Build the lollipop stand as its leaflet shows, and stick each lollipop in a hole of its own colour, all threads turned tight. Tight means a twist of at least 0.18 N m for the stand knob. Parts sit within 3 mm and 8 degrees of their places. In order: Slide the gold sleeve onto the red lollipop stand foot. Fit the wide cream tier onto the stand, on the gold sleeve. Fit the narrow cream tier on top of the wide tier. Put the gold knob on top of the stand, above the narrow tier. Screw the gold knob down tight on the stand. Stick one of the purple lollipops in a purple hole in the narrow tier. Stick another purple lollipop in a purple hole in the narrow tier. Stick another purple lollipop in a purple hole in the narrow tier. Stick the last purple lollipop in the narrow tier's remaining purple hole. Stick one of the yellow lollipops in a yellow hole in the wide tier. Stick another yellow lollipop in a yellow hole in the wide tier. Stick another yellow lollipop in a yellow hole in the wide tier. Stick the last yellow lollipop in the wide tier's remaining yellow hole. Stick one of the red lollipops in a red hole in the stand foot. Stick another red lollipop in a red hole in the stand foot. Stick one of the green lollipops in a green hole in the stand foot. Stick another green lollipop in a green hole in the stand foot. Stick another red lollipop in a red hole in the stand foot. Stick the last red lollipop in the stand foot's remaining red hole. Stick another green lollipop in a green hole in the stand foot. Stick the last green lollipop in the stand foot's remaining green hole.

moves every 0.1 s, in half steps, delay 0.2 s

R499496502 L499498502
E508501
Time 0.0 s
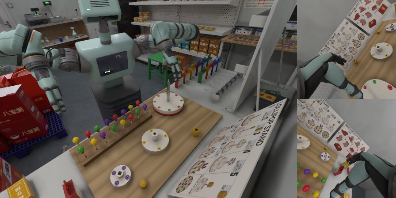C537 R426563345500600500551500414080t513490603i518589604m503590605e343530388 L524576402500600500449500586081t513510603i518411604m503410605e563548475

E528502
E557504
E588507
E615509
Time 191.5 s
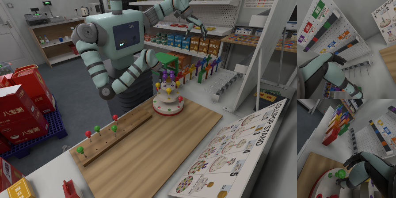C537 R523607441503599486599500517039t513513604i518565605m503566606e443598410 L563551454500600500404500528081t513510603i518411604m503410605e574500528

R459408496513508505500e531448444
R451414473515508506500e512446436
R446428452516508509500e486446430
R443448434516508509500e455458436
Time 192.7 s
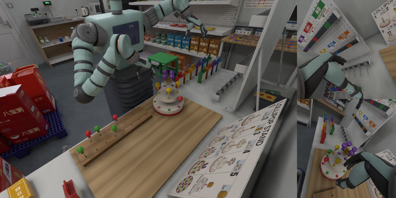C537 R491584407492598517600507503040t513513604i518565605m503566606e416588391 L563551454500600500404500528081t513510603i518411604m503410605e574500528

R443538421e451520527
R442540422e459518528
R442542427e467516527
R441544429e472514526
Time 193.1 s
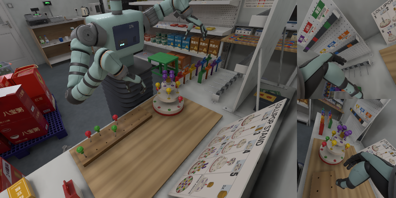C537 R479592390492598519600508502040t513513604i518565605m503566606e404593398 L563551454500600500404500528081t513510603i518411604m503410605e574500528

R439544428e480512523
R439546432e487512520
R442548436e491510516
R449542447e496508511
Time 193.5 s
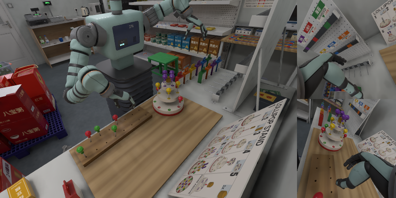C537 R466602374492598519600508502040t513513604i518565605m503566606e400596403 L563551454500600500404500528081t513510603i518411604m503410605e574500528

R460530462e501506507
R478516481
R493504496
hold
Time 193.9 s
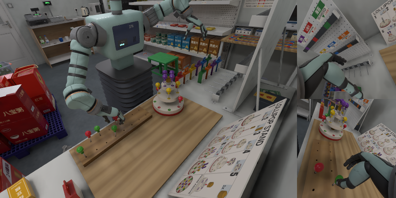C537 R456610363492598519600508502040t513513604i518565605m503566606e399597405 L563551454500600500404500528081t513510603i518411604m503410605e574500528

R499498502500500500500
hold
R499498502t500504500i499498500m501496499
R497510501499500497500t500506500i499495500m501494499
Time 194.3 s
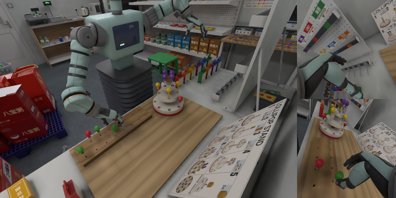C537 R456611363491598519600509502040t513513604i518565605m503566606e399597405 L563551454500600500404500528081t513510603i518411604m503410605e574500528

R495522502501500494500m500495500
R495526502t500505500i500496500m500496500
R497522501t500504500i500496500m500496500
R499510502t500504500i500496500m500495500
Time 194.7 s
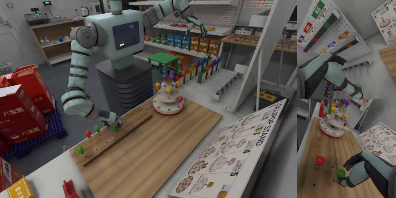C537 R455616363494598519600506502028t513519605i517560605m503560605e400600408 L563551454500600500404500528081t513510603i518411604m503410605e574500528

Rt500504500i500496500m500495500
Rt500504500i500496500m500495500
Rt500499500i500496500m500495500
Rt500503499i500499500m500499500
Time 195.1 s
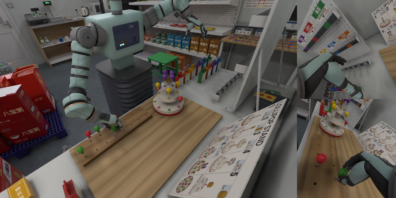C537 R455617363494598519600506502021t513522605i517557605m503555605e401600409 L563551454500600500404500528081t513510603i518411604m503410605e574500528

Rt501508498i500498499m500499499
R496496500504500493500t501514497i500496499m500499499
R490492497507500488500t501512497
R492476498i500493498m500496498e496492491
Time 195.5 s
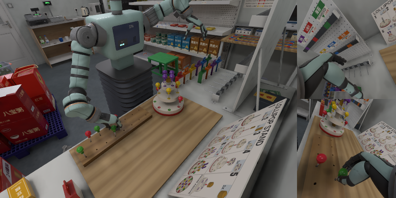C537 R455617362496598521600504502020t513523604i518556605m503555605e401600409 L563551454500600500404500528081t513510603i518411604m503410605e574500528

R499462502501500498500m500495498e494486483
R511460509e495488484
R528466515501502498500
R554472530501506498500
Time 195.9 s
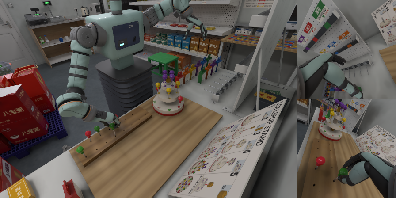C537 R455610363499598522600500502019t513524604i518556605m503555605e399598406 L563551454500600500404500528081t513510603i518411604m503410605e574500528

R577476543500508500500e540510502
R588480547500508500500e554514505
R592486549500510500500e560516508
R591488550501510498500e564516513
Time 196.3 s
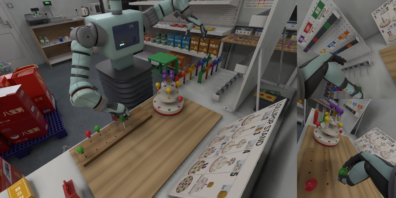C537 R471606370500597522600501497019t513523604i518556605m503555605e406600406 L563551454500600500404500528081t513510603i518411604m503410605e574500528

R589488549501510498500e566514516
R590490548499512497500e567510519
R589492549498512499500e568508522
R588494551500512500500e570506527
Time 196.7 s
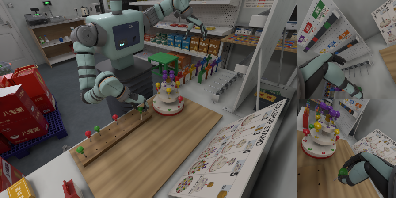C537 R494604382503597522599500487019t513523604i518556605m503555605e421602409 L563551454500600500404500528081t513510603i518411604m503410605e574500528

R590496552501510498500e558500519
R587500553499510497500e544494504
R580502553498510499500e533490493
R566504546e526488489
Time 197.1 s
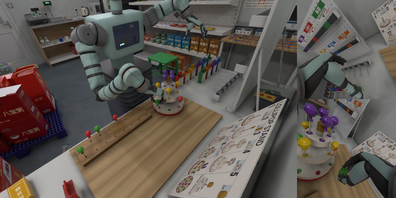C537 R512604392504597522598500480019t513523604i518556605m503555605e433602412 L563551454500600500404500528081t513510603i518411604m503410605e574500528

R548504533499504497500e518486485
R524502518e505492487
Re500496496
hold
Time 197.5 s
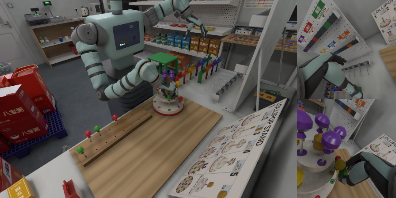C537 R524605400505598521597500476019t513523604i518556605m503555605e438600409 L563551454500600500404500528081t513510603i518411604m503410605e574500528

hold
hold
hold
R496504498
R496512495
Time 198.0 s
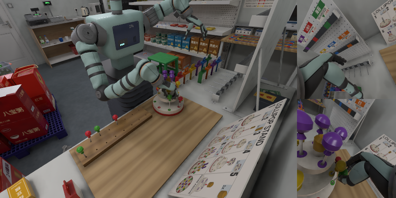C537 R524605400506597522597500476019t513523604i518556605m503555605e437600410 L563551454500600500404500528081t513510603i518411604m503410605e574500528

R496520498
R497522501t499511497m501496499
R497512501500500500500
hold
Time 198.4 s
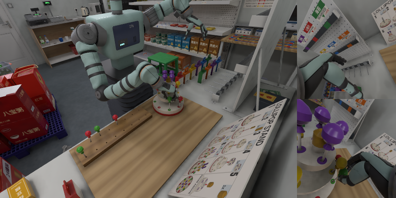C537 R523609399505597522597500476019t513523604i518556605m503555605e436601411 L563551454500600500404500528081t513510603i518411604m503410605e574500528

R499498502
R499498502
Rt502510497
R497500501t501507499i499496499m500497499
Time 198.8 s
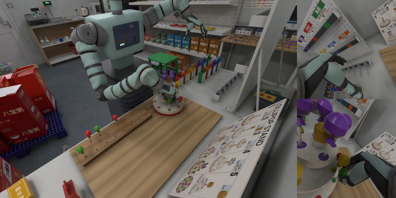C537 R523610399505597522597500476019t512524604i518556605m504555605e435601411 L563551454500600500404500528081t513510603i518411604m503410605e574500528

R497506501t500502500i500499500m500499500
R497510501t499499500i500501500m500501500
R497508501t500499500i500502500m500502500
R499504502t500498500i500502500m500502500
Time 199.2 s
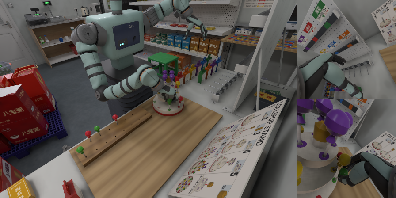C537 R523612399505597522597500476021t512522605i518556605m504556606e435602412 L563551454500600500404500528081t513510603i518411604m503410605e574500528

R499500502t500498500i500503500m500503500
Rt500493500i500507500m500507500
R498494499t501492500i500507500m500508500
R496488498
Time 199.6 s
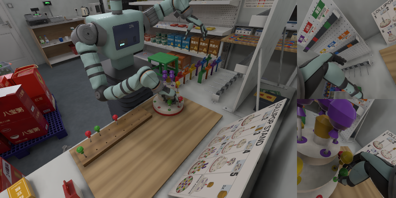C537 R523613399505597522597500476026t512520605i518559605m504558606e435602412 L563551454500600500404500528081t513510603i518411604m503410605e574500528

R494478494
R483468489499498502500
R460462478497494501500
R438460468496490500500e464490471
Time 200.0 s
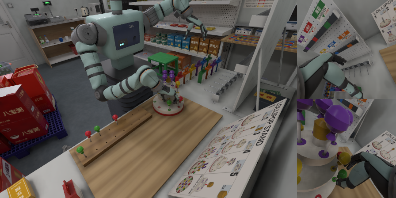C537 R523610398505598522597500477039t513513605i518565605m504566606e435600409 L563551454500600500404500528081t513510603i518411604m503410605e574500528

R418464466493486501500e447490471
R406470468490484501500e432488469
R399480472490482501500e422488475
R396490477490480501500e417490489
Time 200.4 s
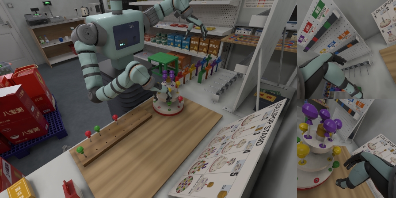C537 R508602391503598517599499485040t513513605i518565605m504566606e422598403 L563551454500600500404500528081t513510603i518411604m503410605e574500528

R397498480490480501500e415492501
R396506481490480501500e415494513
R396514486490480501500e416498524
R396520486490480501500e422500534
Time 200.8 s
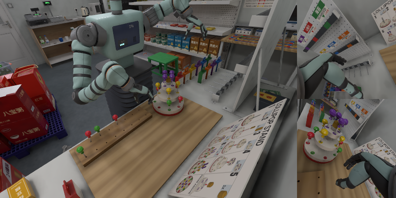C537 R485601385502600509600499499040t513513605i518565605m504566606e403597404 L563551454500600500404500528081t513510603i518411604m503410605e574500528

R398528487490482501500e427502544
R407532487493486501500e439502548
R423530490495488502500e455502544
R447524493495492502500
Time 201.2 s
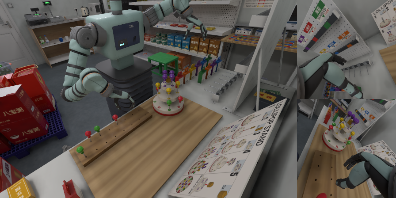C537 R460607381501600501599498514040t513513605i518565605m504566606e387598414 L563551454500600500404500528081t513510603i518411604m503410605e574500528

R473514499
hold
hold
hold
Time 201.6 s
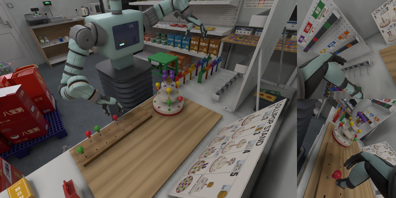C537 R453611380501600499598499518040t513513605i518565605m504566606e383598419 L563551454500600500404500528081t513510603i518411604m503410605e574500528

hold
hold
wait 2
R501510503t500505500i500496500m500495500
R502522505t500506500i500495500m500494500
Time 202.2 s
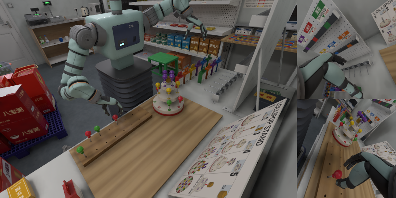C537 R453611380501600499598499518040t513513605i518565605m504566606e383598418 L563551454500600500404500528081t513510603i518411604m503410605e574500528

R501524507t500506500
R500520504t500505500i500496500m500494500
R498510504t500505500i500496500m500494500
Rt500504500i500496500m500494500
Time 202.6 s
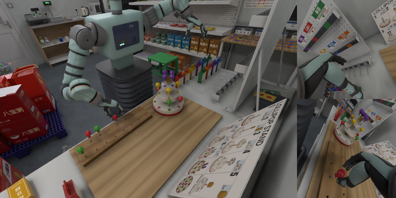C537 R454616381501600499598499518029t513519605i518561605m504560606e385601422 L563551454500600500404500528081t513510603i518411604m503410605e574500528

Rt500505500i500496500m500494500
Rt500500499i500496500m500499499
Ri500496500
R499498502497500501500t500502499i500499500m500498499
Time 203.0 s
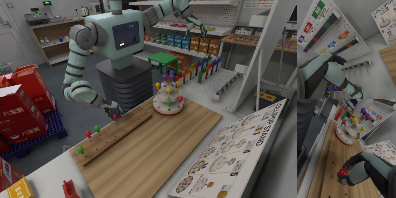C537 R454617381501600499598499518021t513522605i518556605m504555606e385601423 L563551454500600500404500528081t513510603i518411604m503410605e574500528

R499498506491500500500t500507499i500499499m500496499
R499492511488500498500t501511498i500497499m500495499e507514524
R498474508490500497500
R500460504496500500500
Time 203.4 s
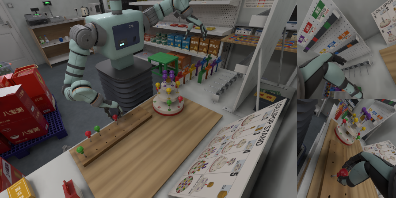C537 R454617382501600495598500518020t513522604i518555605m503554605e385602426 L563551454500600500404500528081t513510603i518411604m503410605e574500528

R512458502500502500500i499496499
R530460500500504500500m500495498
R555456500500508500500i499495499e534492448
R578450504500512500500t500509498e554492439
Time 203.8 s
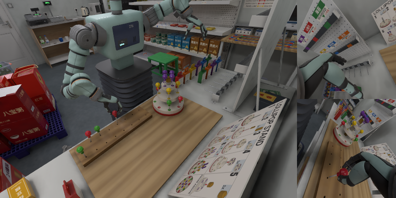C537 R456609382502600491599500517019t513523604i518555605m503555606e385599419 L563551454500600500404500528081t513510603i518411604m503410605e574500528

R591450509500514500500e565488436
R595452509501514498500t500511497i500494498m501494498e575486439
R596456512501516498500e581486444
R595458514499518497500e589484451
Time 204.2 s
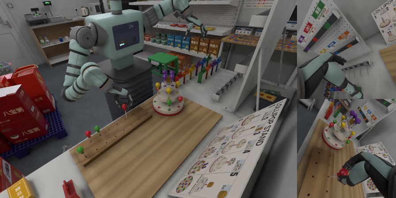C537 R473599383500600491600501507019t513523604i517555605m503554605e399596405 L563551454500600500404500528081t513510603i518411604m503410605e574500528

R596460517499518497500e593482460
R597462519501518498500e599478470
R598464522501518498500e602476481
R597466526499520497500e602476490
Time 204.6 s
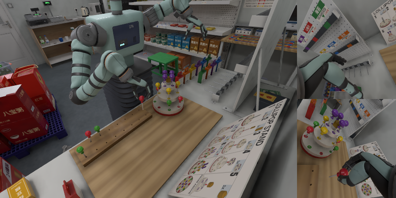C537 R495591385499600492600501494019t513523604i518554605m504554605e419592395 L563551454500600500404500528081t513510603i518411604m503410605e574500528

R597470531498520499500e601476499
R597474535498520499500e600476510
R596478542499520497500e597476519
R593484547499520497500e592478528
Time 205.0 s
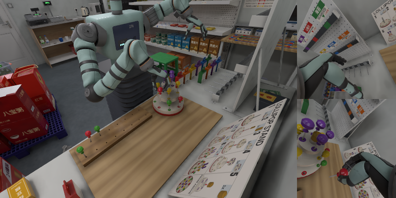C537 R517585391497600492598501479019t513523604i518554605m504554605e442586394 L563551454500600500404500528081t513510603i518411604m503410605e574500528

R588492556499518497500e584480538
R582500563499518497500e572472531
R569512574501518498500e557462513
R553528582501518498500e544460504
